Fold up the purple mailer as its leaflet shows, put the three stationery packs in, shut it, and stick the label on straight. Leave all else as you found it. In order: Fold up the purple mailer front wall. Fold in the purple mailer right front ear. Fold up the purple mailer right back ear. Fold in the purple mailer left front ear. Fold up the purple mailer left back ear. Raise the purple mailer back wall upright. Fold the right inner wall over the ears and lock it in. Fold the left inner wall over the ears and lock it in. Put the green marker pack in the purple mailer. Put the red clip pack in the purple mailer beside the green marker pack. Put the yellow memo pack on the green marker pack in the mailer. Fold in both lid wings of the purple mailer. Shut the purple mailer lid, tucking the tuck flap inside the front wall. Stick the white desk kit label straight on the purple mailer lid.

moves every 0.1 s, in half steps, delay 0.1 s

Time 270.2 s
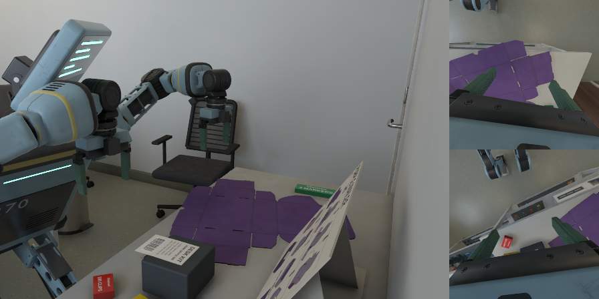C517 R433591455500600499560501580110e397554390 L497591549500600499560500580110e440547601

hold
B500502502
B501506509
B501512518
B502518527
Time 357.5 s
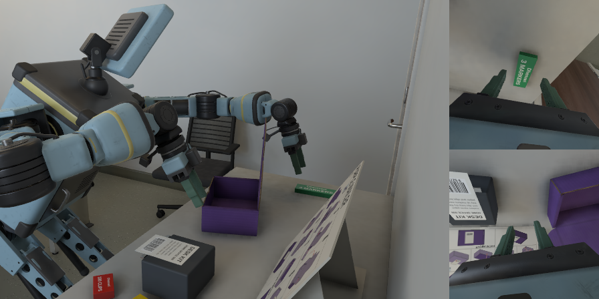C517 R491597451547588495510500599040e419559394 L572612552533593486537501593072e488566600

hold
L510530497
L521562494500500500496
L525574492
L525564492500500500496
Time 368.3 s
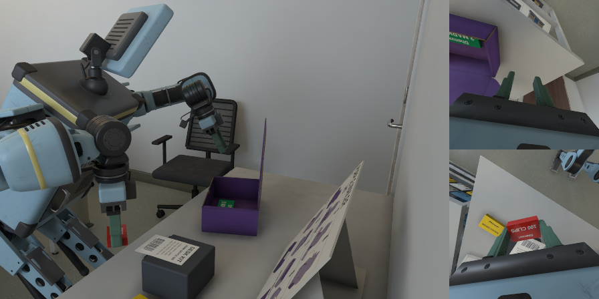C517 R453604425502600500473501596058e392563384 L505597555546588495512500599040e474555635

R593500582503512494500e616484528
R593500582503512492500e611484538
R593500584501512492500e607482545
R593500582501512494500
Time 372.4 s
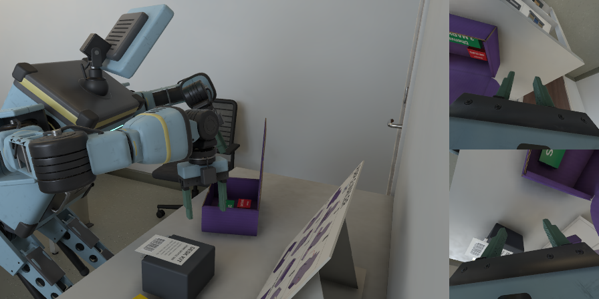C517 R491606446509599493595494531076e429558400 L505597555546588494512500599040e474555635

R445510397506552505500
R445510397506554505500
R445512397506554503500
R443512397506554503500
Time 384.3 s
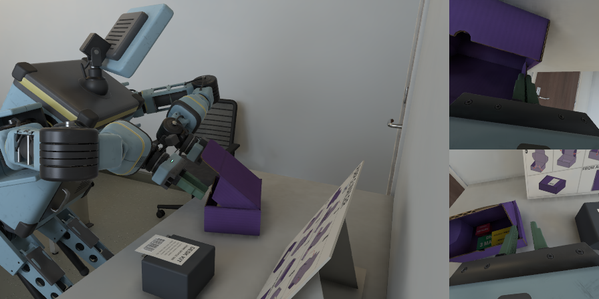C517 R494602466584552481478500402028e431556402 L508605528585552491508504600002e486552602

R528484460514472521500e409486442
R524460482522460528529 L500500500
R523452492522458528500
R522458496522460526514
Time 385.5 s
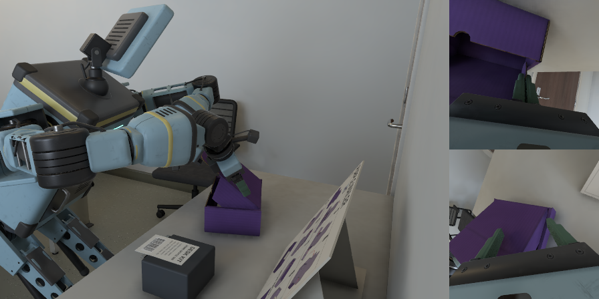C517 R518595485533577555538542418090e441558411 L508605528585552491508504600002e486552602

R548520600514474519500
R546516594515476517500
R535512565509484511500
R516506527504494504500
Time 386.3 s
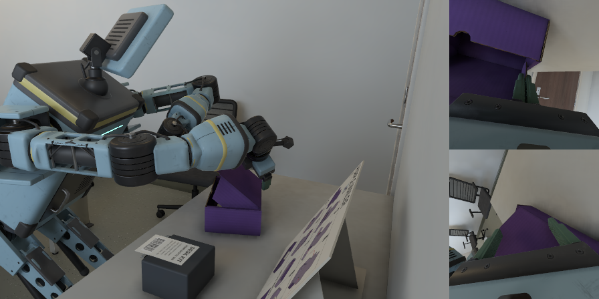C517 R529599508508573568547558433096e457566435 L508605528585552491508504600002e486552602

R506520501500498500500
R510538501
R504536502
R494524501 L500500500500500500526
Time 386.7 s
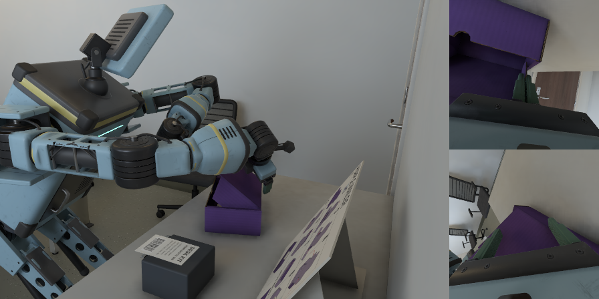C517 R530605508507573568547558433096e457569436 L508605528585552491508504600002e486552602

R494512499
hold
hold
L494498501
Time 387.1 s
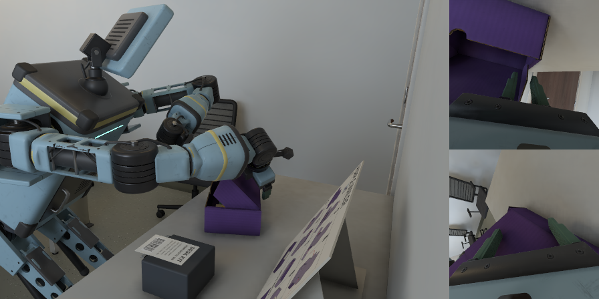C517 R529607508507573568547558433096e457570435 L508605528585552491508504600028e486552602

L468480503
L445466511e495478492
L467480539504492498500e495480512
L508504565508486499500e491494531
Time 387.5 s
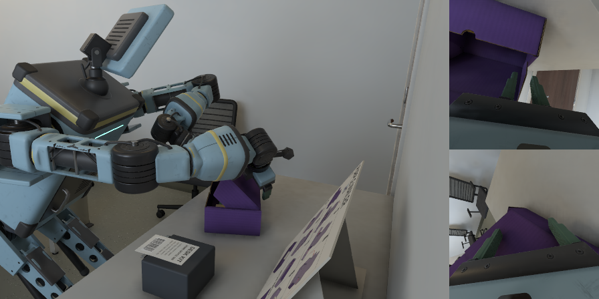C517 R529607508507573568547558433096e457570435 L500600530585552491508504600028e485549602

R500502502 L538522576506488501500e489506563
L542524568500496504503
L525508538482504519500
L501490506463508533500
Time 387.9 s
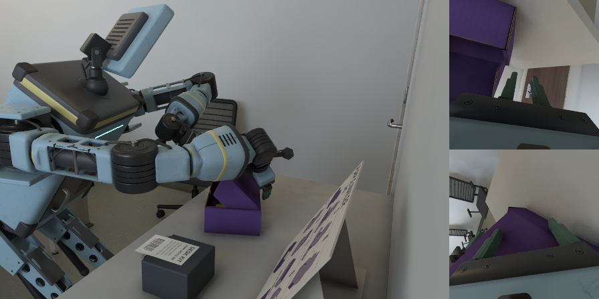C517 R529607508507573568547558433096e457570435 L507604544584554497502502600031e481551619

L491478491452510540500e456506597
L491476489450510542500
L491474489452510542500
L491476489452512542504
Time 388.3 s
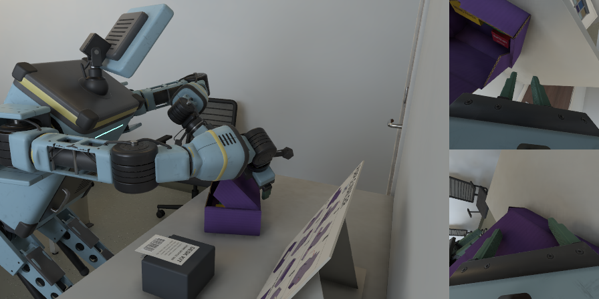C517 R529607508507573568547558433096e457570435 L506599543564571470503537593031e472554638

L489476487450512542500
L489476489450512542506
L491476489452512542500e464524541
L491476489452510542500e471522530
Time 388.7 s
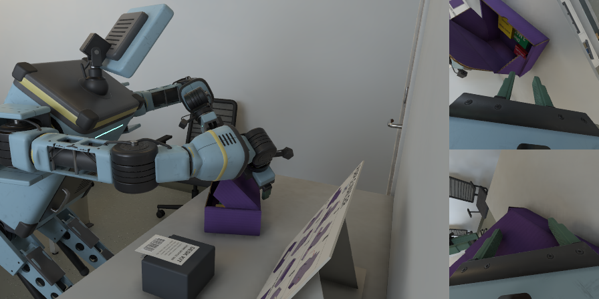C517 R529607508507573568547558433096e457570435 L504594541538570439493568573037e463560650

L489476487452510542500
L489476487450512542504
L489476489450512542500
L489474489452512542500
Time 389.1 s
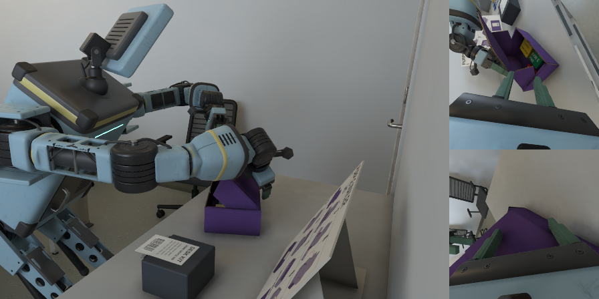C517 R529607508507573568547558433096e457570435 L502589538516554417476583550041e460565653

L487474487452512542500
L487474487450512542503
L489476489454510540500
R500500500 L491476489457510536500
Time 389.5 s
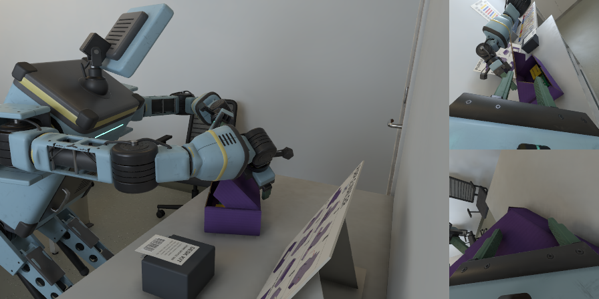C517 R529607508507573568547558433096e457570435 L500583536495519402449584519044e459579653

L493482493468508525500
hold
hold
L498500500500500502500
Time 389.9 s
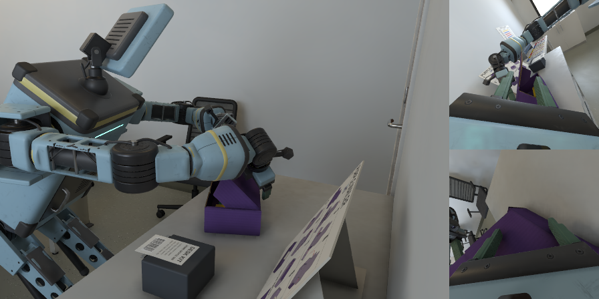C517 R529607508507573568547558433096e457570435 L499581535489500401438578506044e459585652

hold
L500500498500500500495
L498494480502500502500e511510489
L494488451501496508491e524516474
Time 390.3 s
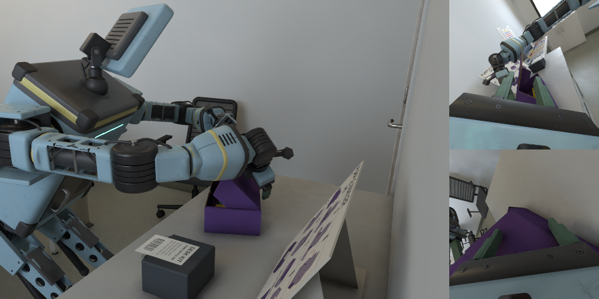C517 R529607508507573568547558433096e457570435 L499580535490500401437577506039e460586651

L494486433501496512500e533518463
L494488431501496510488e536518457
L495494437e532518459
L495498445500498502496e530514456
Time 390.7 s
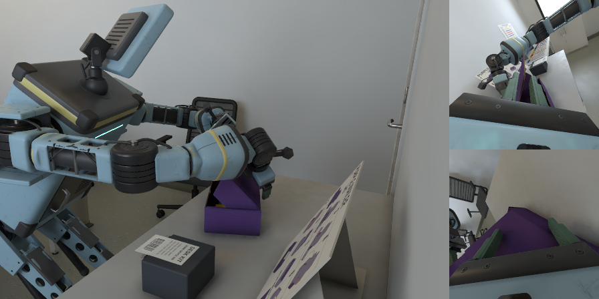C517 R529607508507573568547558433096e457570435 L498578521492500400431573505018e468590642

L497498460e521512470
L500500480500500500486e510510483
L501500494e503506494
Le500502498
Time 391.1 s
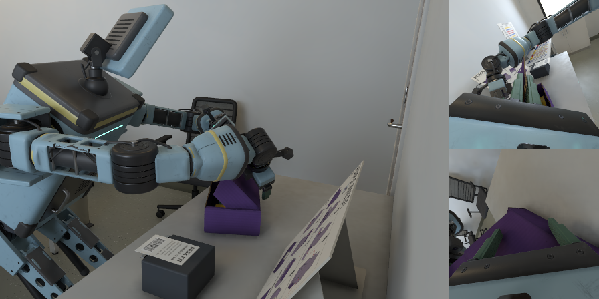C517 R529607508507573568547558433096e457570435 L497577514492499400431572505003e470592638

L492512499500500480500
R498500500500498500500 L482526500496500449500
R496500502 L478538500496500429500
R498500504500498500500 L482542500495500423500
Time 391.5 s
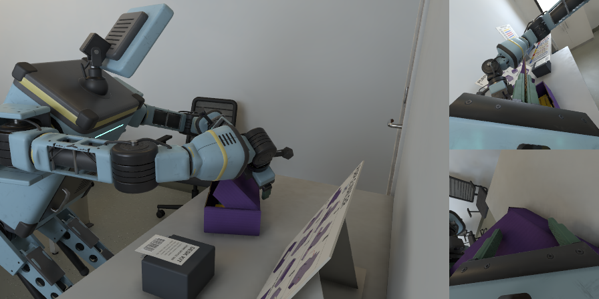C517 R529607508507573568548558434096e457570435 L495581514492499400450587503002e468598638

R498500502500498500500 L486542501495500421500
R496500502500496500500 L490542501495500421500
R496500502 L496542500495500421500e481546490
R496502504500498500500 L504540500493500423500e481544486
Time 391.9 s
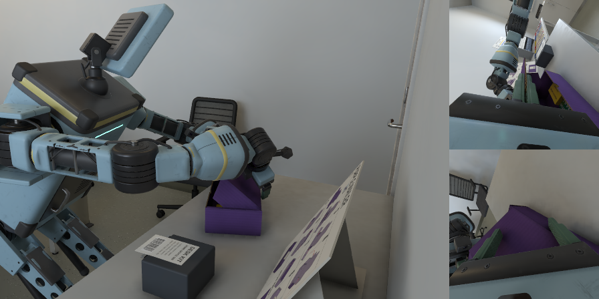C517 R528607508506573568549557435096e457570435 L492590514492500400506600499002e463609636

L510536499493502423500
L516534497493500423512
L516528497495500461500
L510518497502500522518
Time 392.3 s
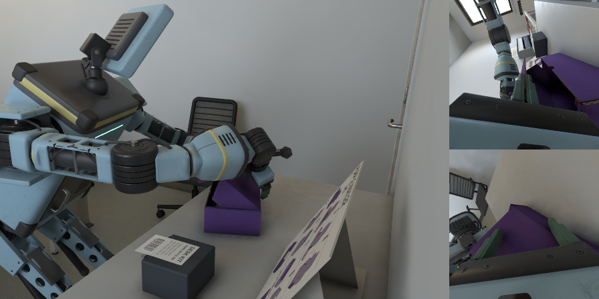C517 R528607509506573568550557435096e457570435 L494598514492500400557582495009e460617632

L504510498505498563500
L500506500505498577507e509476515
L500508500505496581500
L502508500505492579500
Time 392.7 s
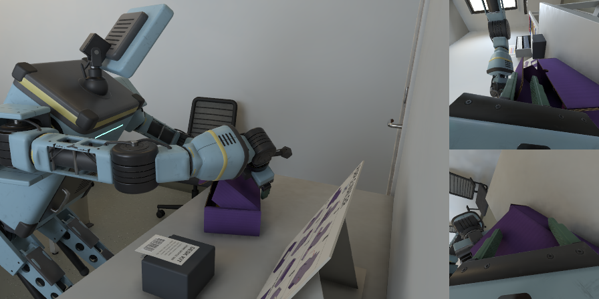C517 R528607509506573568550557435096e457570435 L494599514492499400524597498028e461615634

L504508498505488577500
L508506497503484577500
L508504497499482576500
L510500497497482576500
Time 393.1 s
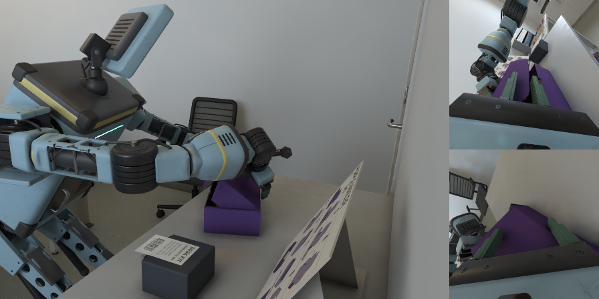C517 R528607509506573568550557435096e457570435 L494601513502499400462593498028e462608639

L510500497499484556500
L514500497500486522488
L518500498502490496500
R498500502 L518498496504496482482
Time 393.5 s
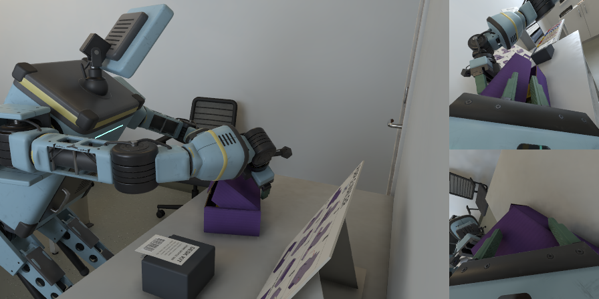C517 R528607509506573568550557435096e457570435 L496600513512499401438578492016e464602640

L520494496504498472500
L519496494505498468500e509494493
L517496493505498464500
L513504493505500462500
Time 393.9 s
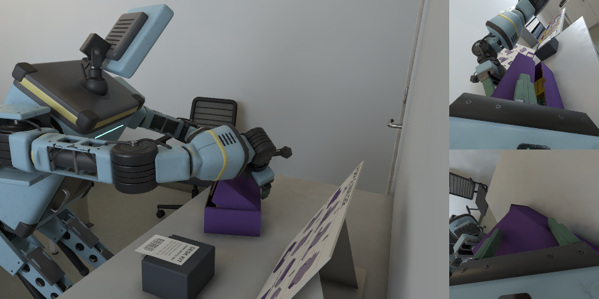C517 R528607508506573568550557435096e457570435 L499599512513499401457590494000e465602638

L510506495505498470500
L508506499
L506500501500498496500
L504500500
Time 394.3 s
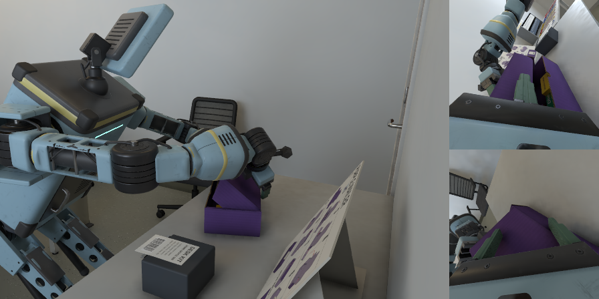C517 R528607508506573568550557435096e457570435 L500600511513500401473596496000e465604637

hold
R498504502496498502500 L502502500
R498506504492498501500 L500506500500500504500
R498510504490500501500 L498510502
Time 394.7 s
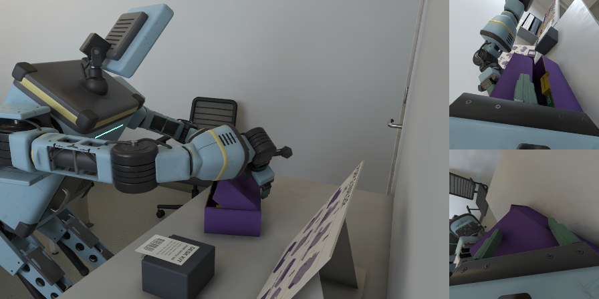C517 R528607509505574567550556434096e458569436 L500600511513500401473596496000e465604637

R498512504488500501500 L498512502500498504500
R496512504486498501500 L498512500500498500500
R495512506486498503500 L500512500501498494500
R498514504486498503500 L500512500501500490500
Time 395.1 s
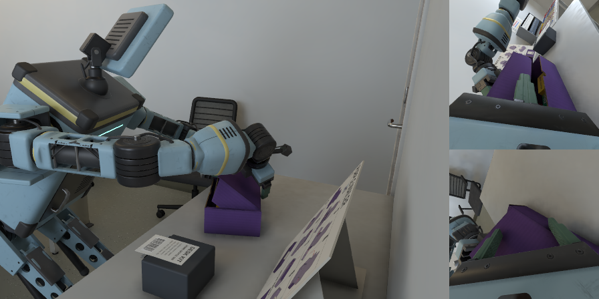C517 R528608509505579561549551430096e458567439 L499603511513500401473596496000e464607637

R498514504486498503500 L500512502501500490500
R498514504486500501500 L502510502501498490500
R496514504484500501500 L500506500501498490500
R498516504484498503500 L500502500501500492500
